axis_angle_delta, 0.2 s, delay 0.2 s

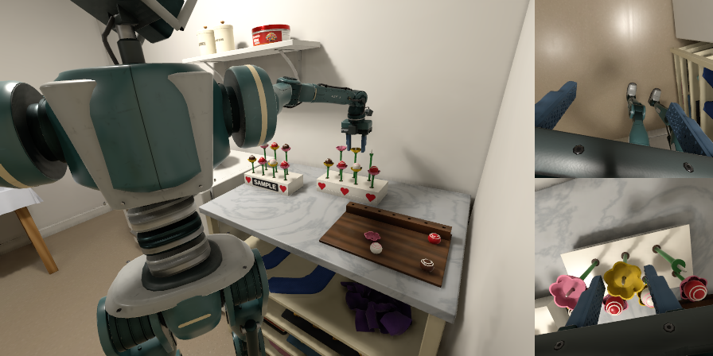R 296 -750 195, 6 -11 -99, -89 -46 0, 49. L 473 317 269, 0 0 -100, 0 -100 0, 110. Base. Camera -513 -33 508, 87 -32 -38, -38 -92 -8

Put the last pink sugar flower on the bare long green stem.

right position: 0.0 0.0 0.5; gripper: 6.0
left position: 0.0 0.0 0.0
base: 0.0 0.0 0.0
